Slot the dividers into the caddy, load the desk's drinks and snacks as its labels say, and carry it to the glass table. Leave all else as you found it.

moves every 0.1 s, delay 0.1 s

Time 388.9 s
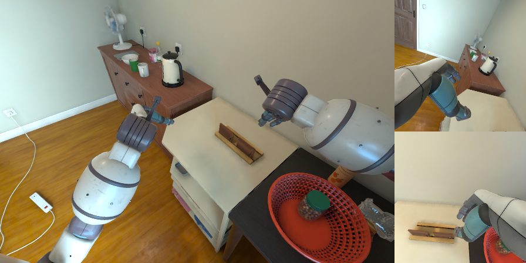C544 R567617385479590537590503544025t521535653i530581655m506581655e640589276 L464617390544563565583500444090t521498653i530387655m505387654e408654265 E512544

E470500
E439500
E413500
E407500
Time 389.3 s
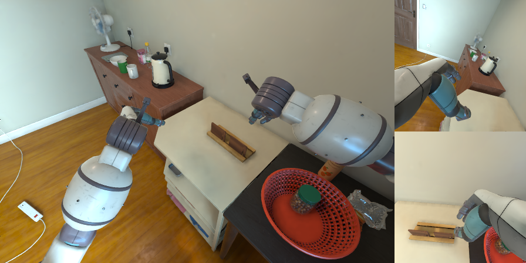C544 R545617393474590534583503556025t521535653i530581655m506581655e633589295 L442617384534563570590500456090t521498653i530387655m505387654e403654252 E504544

E424500
hold
hold
hold
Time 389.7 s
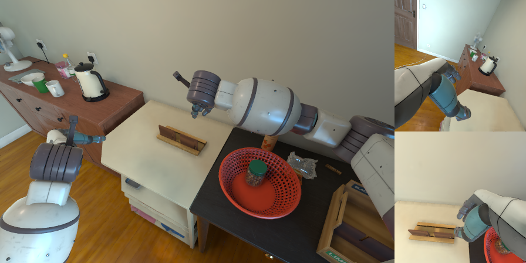C544 R495617398465590524563503578025t521535653i530581655m506581655e607589331 L399617359512563577599500484090t521498653i530387655m505387654e401654222 E487544

hold
hold
hold
hold
R492516510499497495500
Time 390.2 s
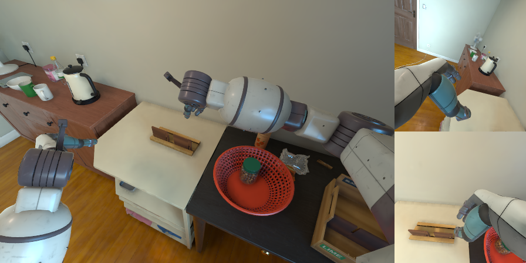C544 R492617398465590524562503579025t521535653i530581655m506581655e606589333 L397617358511563577599500486090t521498653i530387655m505387654e401654221 E486544

R484532520498494491500
R479542525497492488500e471505511
R479541526498492488500e470502511
R480540525498492488500e468503511
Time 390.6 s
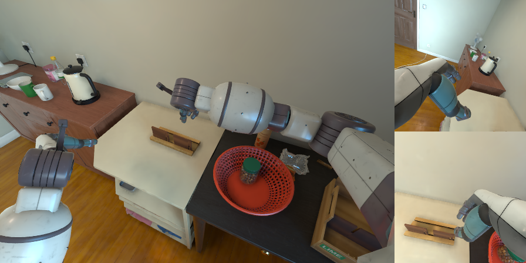C544 R485632407477596518554497584025t521535653i530581655m506581655e595590337 L397617358511563577599500486090t521498653i530387655m505387654e401654221 E486544

R481541523498493489500e467505509
R483540520499494490500e470507507
R486538517500494492500e474507504
R492540511500496495500e483511499
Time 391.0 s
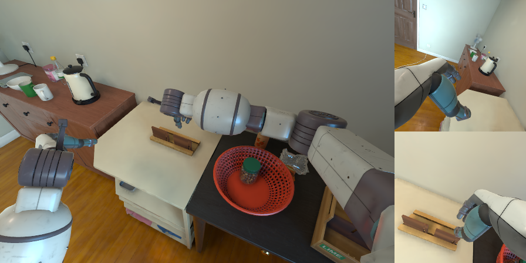C544 R479648415490599514545492589025t521535653i530581655m506581655e582593340 L397617358511563577599500486090t521498653i530387655m505387654e401654221 E486544

R497536505e491513496
R500523501
hold
hold
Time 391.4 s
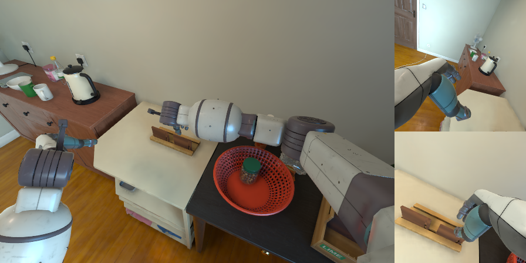C544 R478658417491599514543491590025t521535653i530581655m506581655e579596339 L397617358511563577599500486090t521498653i530387655m505387654e401654221 E486544

hold
R500513498
R501524498
R501529498
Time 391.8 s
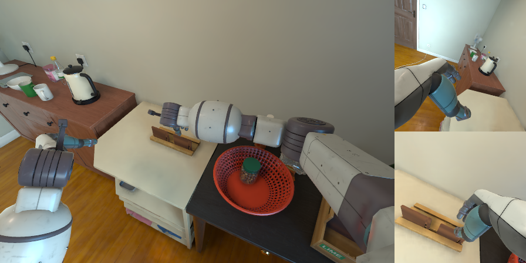C544 R478663416491599514543491590025t521535653i530581655m506581655e579599338 L397617358511563577599500486090t521498653i530387655m505387654e401654221 E486544

R501525499501500500500e497508497
R500522499
R500521500
R501519500
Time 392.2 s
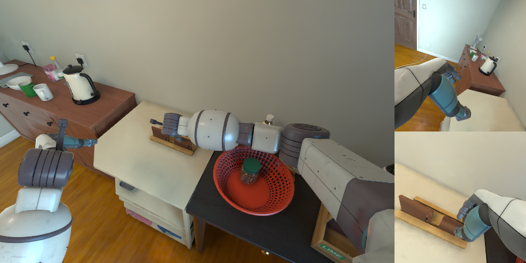C544 R478672416491599515543491590025t521535653i530581655m506581655e578602336 L397617358511563577599500486090t521498653i530387655m505387654e401654221 E486544

R500518500
R500512500
hold
hold
